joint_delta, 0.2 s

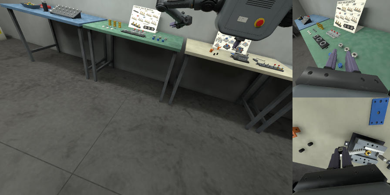R joints 103 36 -118 86 -67 10 -65, 562 -257 960, 5 3 -100, 42 -91 0, 12. L joints 49 76 -78 124 18 -94 -108, 497 477 1040, 57 72 -38, 66 -69 -31, 29. Torso joints 440. Base. Camera -1075 378 1232, 77 11 -63, 26 -95 16

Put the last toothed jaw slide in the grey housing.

R505506484459472536593488 L498500505502506498492500 T498 B500500500
